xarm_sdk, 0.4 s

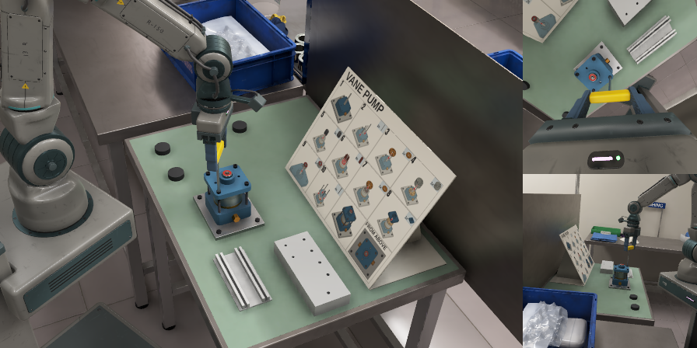R 320 -234 211, 1 0 -100, -88 -47 -1, 69. Base. Camera -439 -953 1047, 60 47 -65, 63 -78 1
arm.set_servo_cartesian([320.1, -234.0, 210.8, -179.7, -0.1, -61.9])
arm.set_gripper_position(532)
base.move(0.0, 0.0, 0.0)

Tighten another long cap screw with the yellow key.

arm.set_servo_cartesian([319.4, -234.7, 210.8, -179.8, -0.2, -72.9])
arm.set_gripper_position(455)
